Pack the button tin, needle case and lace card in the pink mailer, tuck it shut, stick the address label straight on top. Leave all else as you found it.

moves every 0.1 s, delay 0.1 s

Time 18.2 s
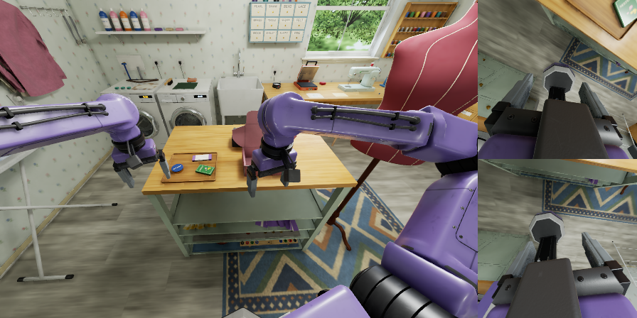C541 R520589322500600500593500536094e600541300 L430594334500600500593500536094e420520253

hold
R500497500 L500497500
R500491500e500491500 L500491500e500491500
R500481500e500482500 L500481500e500482500
R500472499e500473499 L500472500e500474499
R500468499e499470499 L500468499e500472499
R500469499e499471499 L500469499e500472499
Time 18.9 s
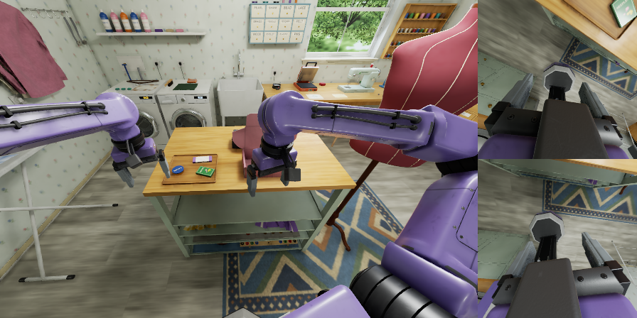C541 R520588322500600500593500536094e600540300 L430593334500600500593500536094e420520252

R500471500e500472500 L500471500e500473500
R500474500e500473501 L500474500e500473500
R500479501e501475502 L500479500e500474501
R500487500e501483502 L500487500e500481501
hold
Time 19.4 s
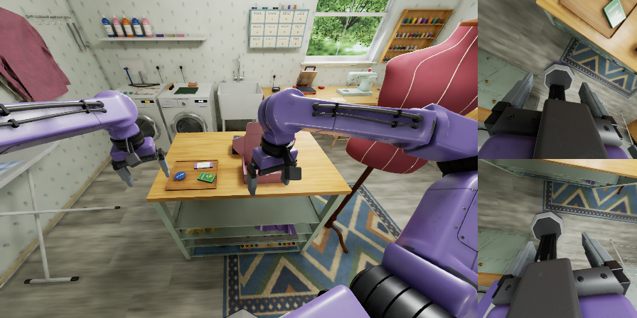C541 R520587322500600500593500536094e600540300 L430593334500600500593500536094e420520252

hold
hold
hold
B500500495
B500500487
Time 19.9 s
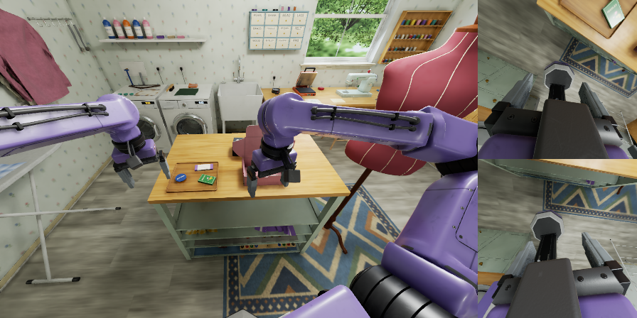C541 R520589322500600500593500536094e601541300 L430594334500600500593500536094e420520253

B500500475
B500500464
R502500500 L502499501 B500500453
B500500444
L502499500 B500500436
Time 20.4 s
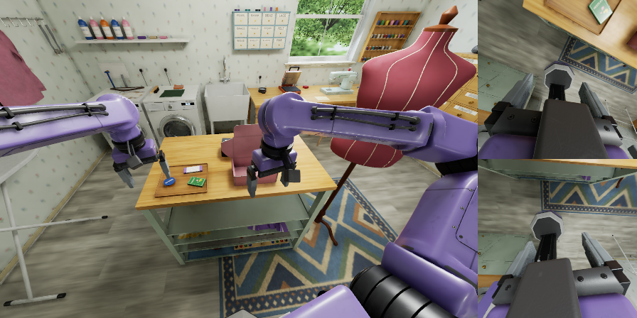C541 R520589322500600500593500536094e601541300 L430594334500600500593500536094e420520253

R501499500 B500500429
R501499500 L501500500 B500500424
L501500500 B500500419
B500500416
R501500499 B500500414
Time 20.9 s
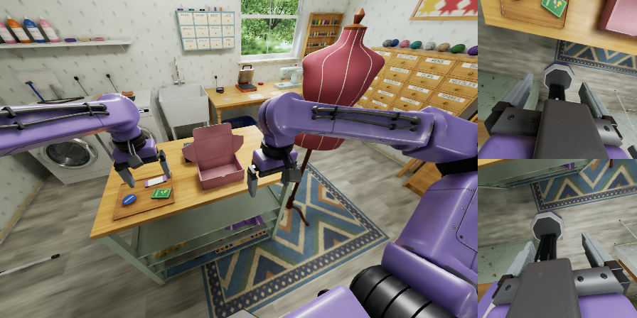C541 R520589322500600500593500536094e601541300 L430594334500600500593500536094e420520253

B500500414
B500500415
B500500418
B500500423
B500500429
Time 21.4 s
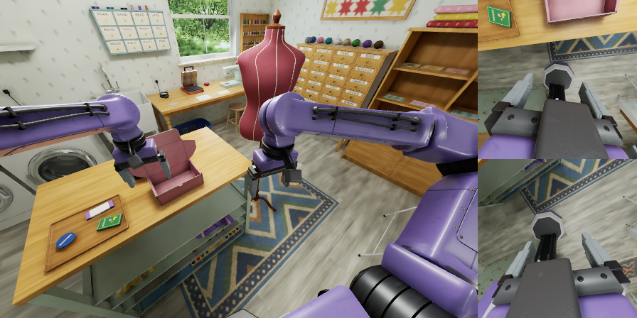C541 R520589322500600500593500536094e601541300 L430594334500600500593500536094e420520253

B500500435
B501500443
B501500452
R495500499 L495501499 B501500463
R493500499 B501500473
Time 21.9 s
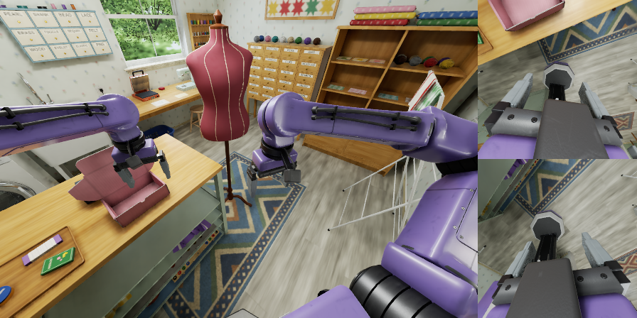C541 R519589322499600500593501536094e598540299 L429594334499600500593501536094e418520252

L495501498 B500500485
L496501498 B502500495
B510500500
R498500500 B523500501
B537500500
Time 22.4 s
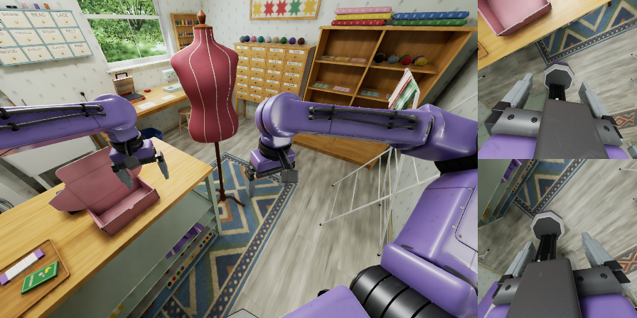C541 R518589322500600500593500536094e597540301 L428594334500600500593500536094e417520253

B549500500
B558500500
L495505506 B564500500
B566500500
B565500499
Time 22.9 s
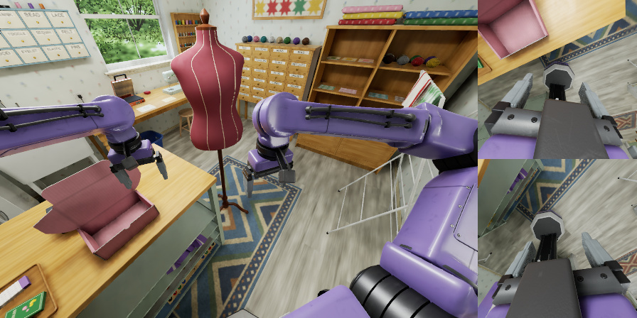C541 R517589321500600500593500536094e595539299 L427595333500600500593500536094e415520250

B561500499
B554500500
B544500501
B531500500
B516500500
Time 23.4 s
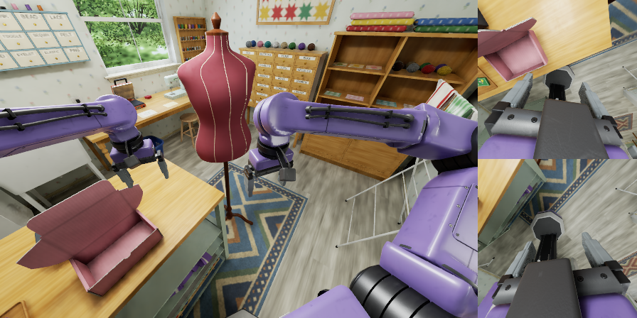C540 R519588324501600501593499536094e601541306 L429594336501600501593499536094e421522259

B505500503
B499500512
B498500527
R492499499 L492501498 B499500542
B500500554
